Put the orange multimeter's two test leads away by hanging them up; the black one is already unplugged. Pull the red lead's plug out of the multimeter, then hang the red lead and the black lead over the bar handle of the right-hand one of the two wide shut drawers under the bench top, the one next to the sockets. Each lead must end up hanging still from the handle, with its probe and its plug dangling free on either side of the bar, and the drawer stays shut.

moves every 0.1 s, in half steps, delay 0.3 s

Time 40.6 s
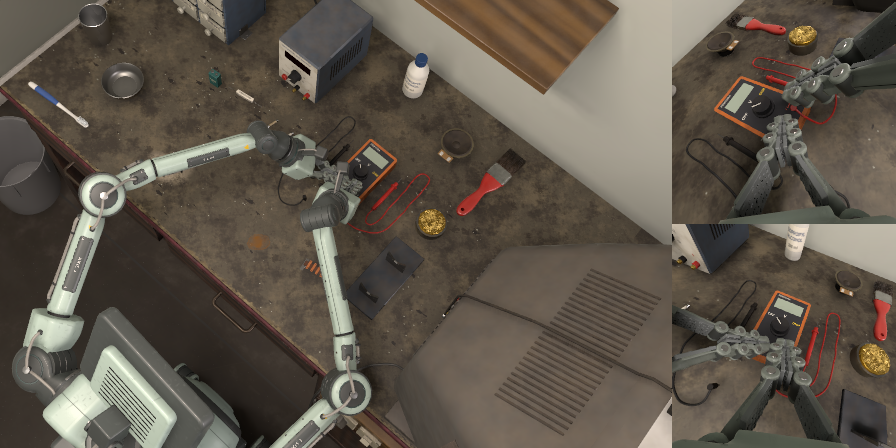C569 R534886424534571562587500451000e528871308 L526894431572569495493500400000e407844396

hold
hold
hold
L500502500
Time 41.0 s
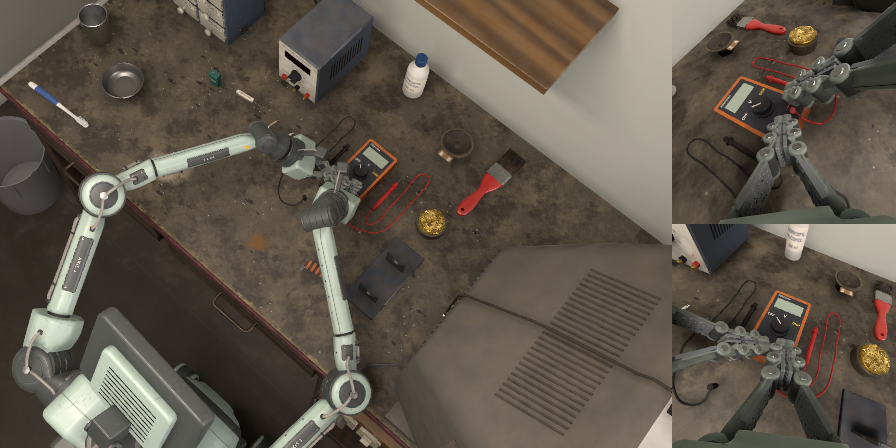C569 R534886424534571562587500451000e528871308 L526894431572569495493500400000e407844396

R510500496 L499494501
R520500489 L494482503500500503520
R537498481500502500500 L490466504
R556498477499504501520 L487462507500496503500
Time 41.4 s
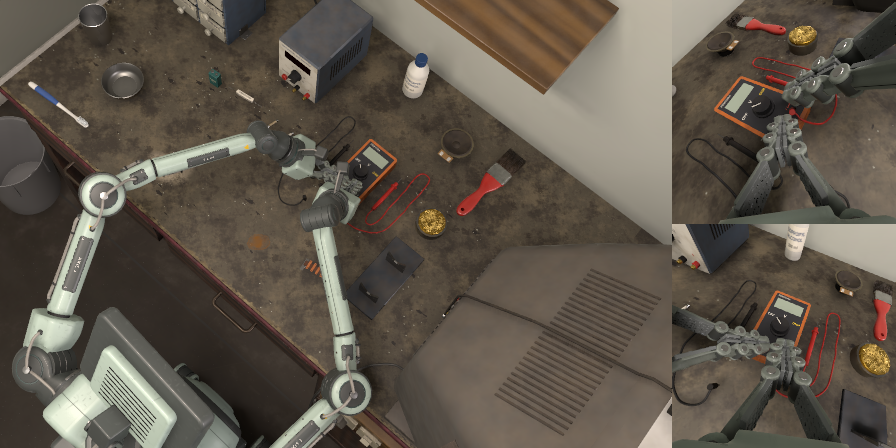C569 R534886424534571562587500451000e528871308 L526894431572570495493500400000e407844396

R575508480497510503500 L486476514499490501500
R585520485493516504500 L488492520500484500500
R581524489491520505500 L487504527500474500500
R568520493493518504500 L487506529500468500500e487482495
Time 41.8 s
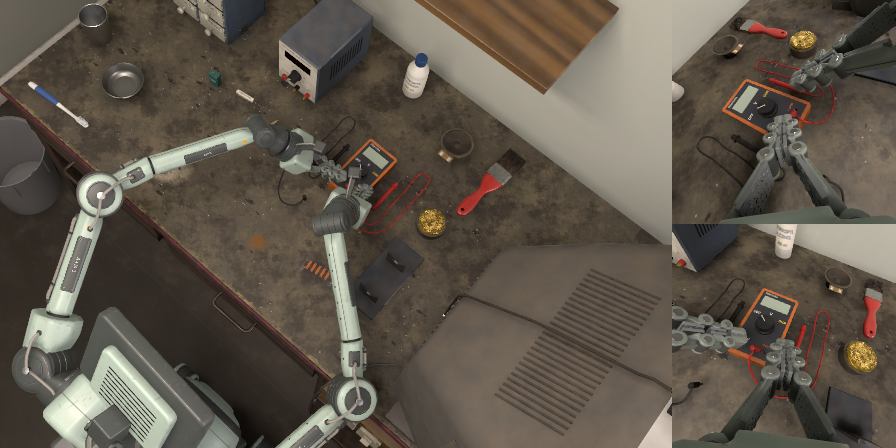C569 R542886420535571561587500450000e531872304 L524888432571571496494500400000e406841395

R548514495496514501500 L485508534500466500500e490486496
R527510499497508500500 L485510536500464500500e496484493
R513504499 L487508535501464501500e502482490
R504500499500502500500 L487508535501464501500e506482489
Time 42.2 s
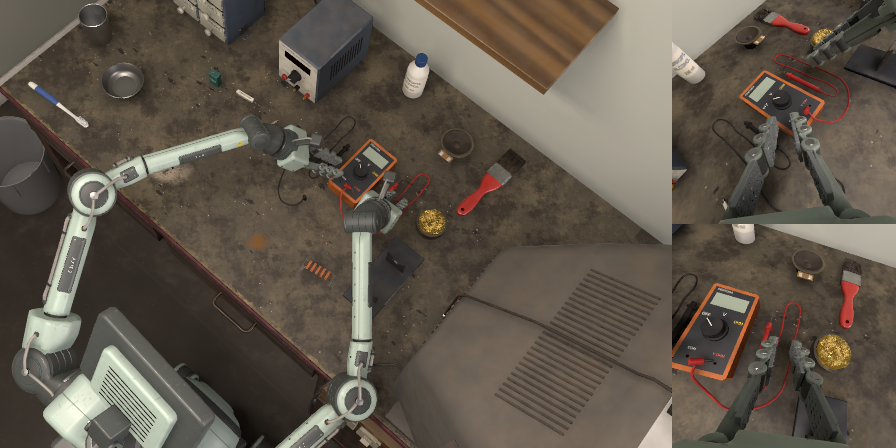C569 R557890418539575553580500441020e530871305 L522887437570571506509500400020e403837394

R500500500 L485510536500464500500e512482486
L484510535500464500500e516482485
L484508535500464500500e520484486
L484506535500464500500e523488486
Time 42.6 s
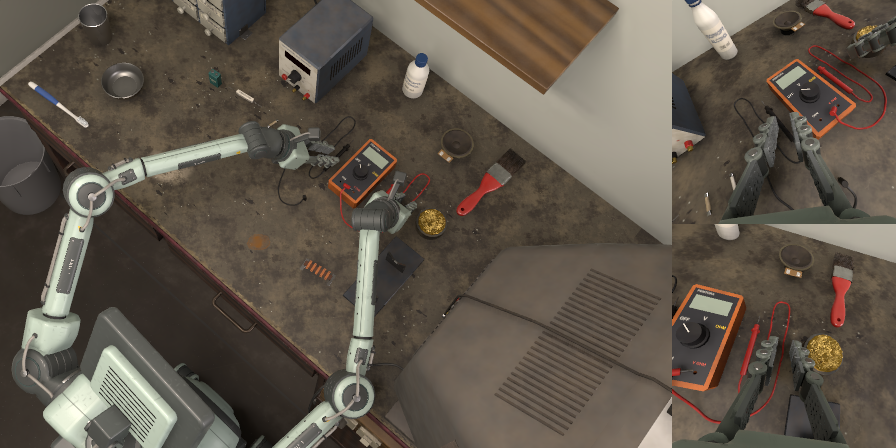C569 R563892417541577550577500436020e529870306 L519889446565571527539500408020e403834392

L487508532500468500500e521496491
L490506527500474500500e517502495
L491504517500482500500e511504497
L496504510500490500500e506504500
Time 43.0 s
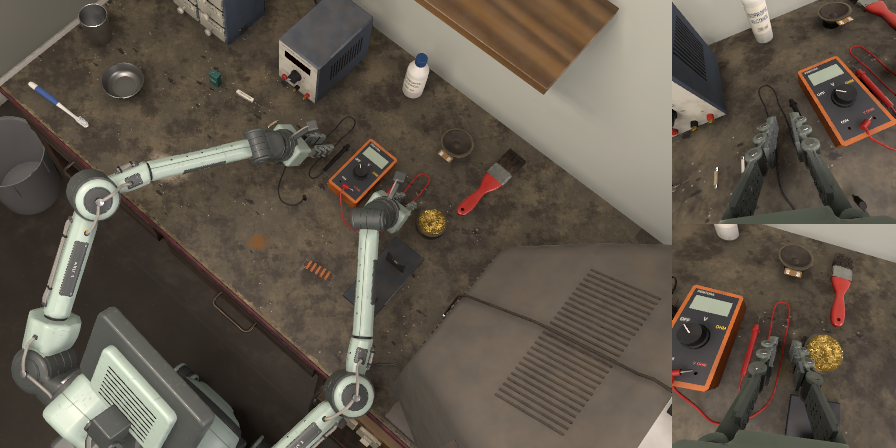C569 R563892417541577549577500436020e529870306 L516891452557571542559500419020e407831389

Le503502500
L499500501500498500500
hold
hold
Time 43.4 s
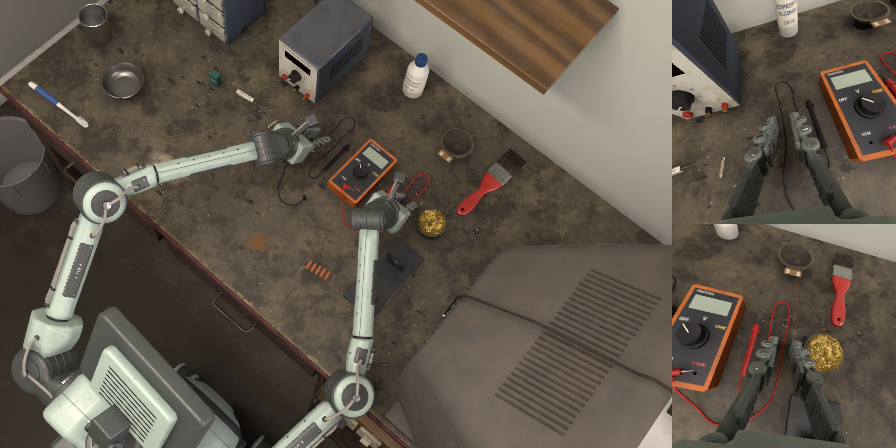C569 R563892417541577549577500436020e529870306 L513892458549571551572500431020e409832389

hold
hold
R500498500
R499496499
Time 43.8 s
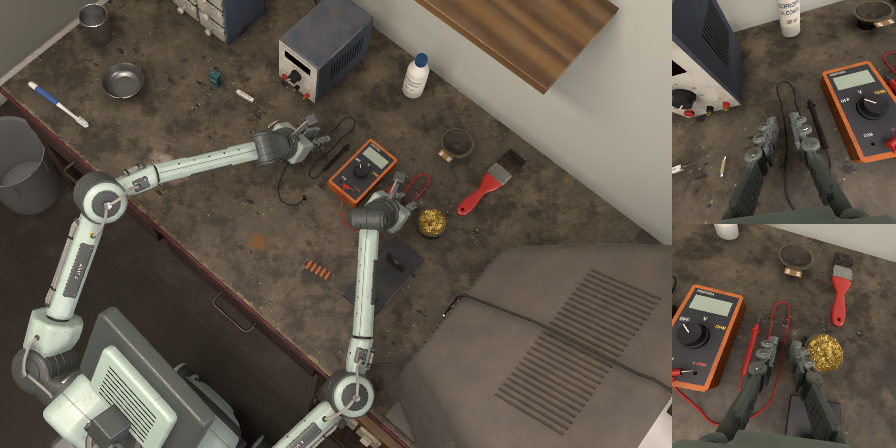C569 R563892417541577549577500436020e529870306 L513892458548571551573500432020e409832389

hold
hold
hold
hold
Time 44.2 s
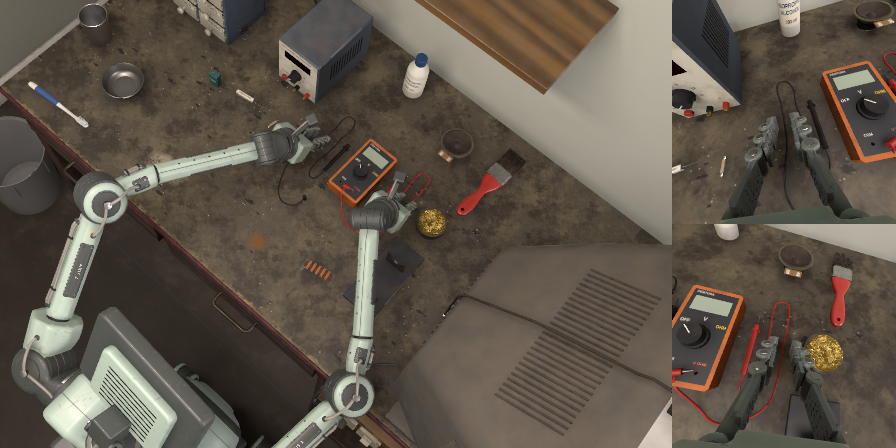C569 R563891417541577549577500436020e529870306 L513892458548571551573500432020e409832389

R501502501 L500502500
R503508503 L503508503e500510506
R506516506 L504516507e500520511
R510528510500502500500 L505526511e501528516
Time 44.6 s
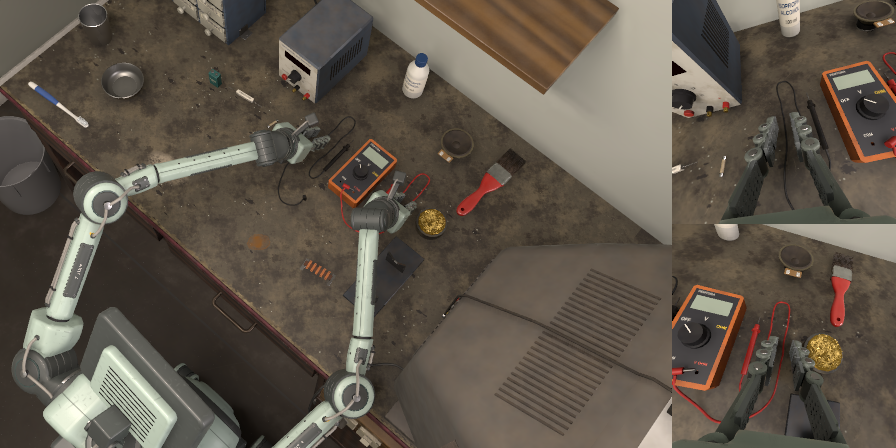C569 R563891417541577549577500436020e529870306 L513892458548571551573500432020e409832389

R513536510500504500500 L505534511e504534518
R510534510500504500500 L504534510e503530514
R508526506 L504526507e501524510
R504518504 L503518503e501518510
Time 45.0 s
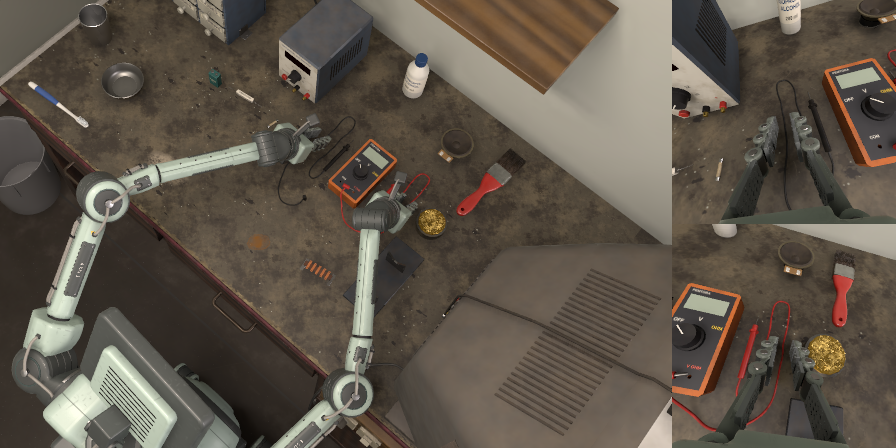C569 R564895418541577549577500436020e528871307 L514896459548571551573500432020e410835391

R503516503 L503514503e498514507
R500510500 L501514501e501510504
R500510500 Le500508503
hold
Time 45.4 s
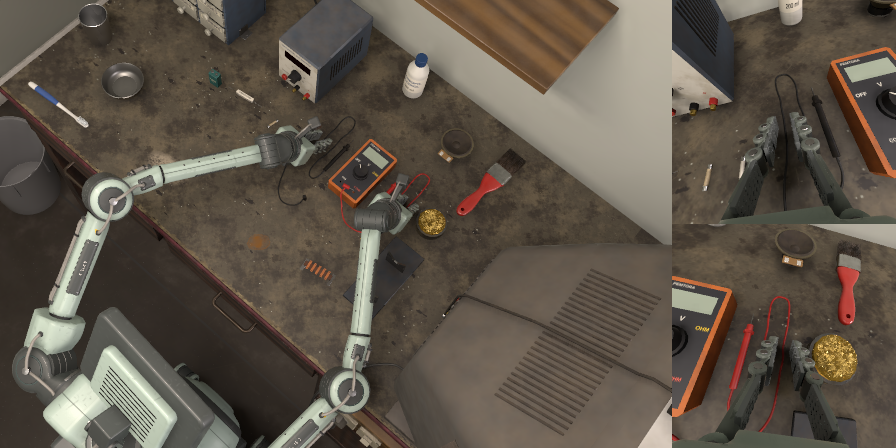C569 R566901420542577548575500434020e527874308 L515901461548571551573500432020e410841393

R501510501499500501490 L501514501499500501490
R501510501499500501490 L501514501499500501490
R501510501499500501490 L501514501499500501490
R500510500499500501491
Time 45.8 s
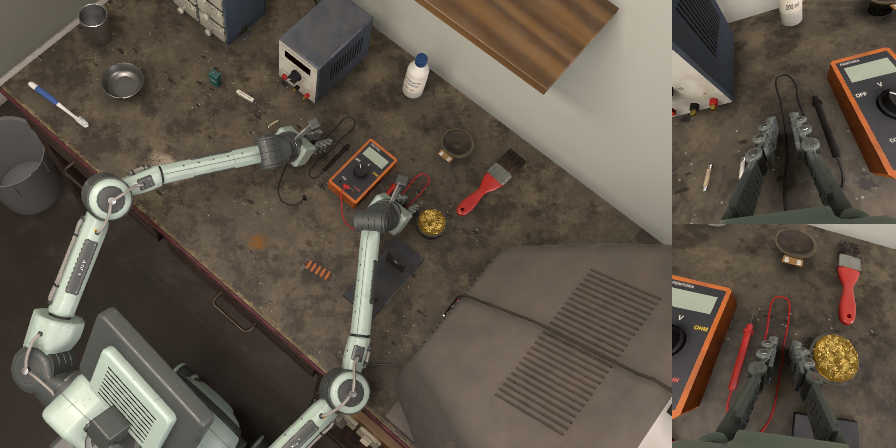C569 R566901420543576549575500434020e527874308 L515901461549570552573500432020e410842394

R500508500499500501495 L500514500499500501494
R500508500499500501495 L501514499499500501495
hold
hold
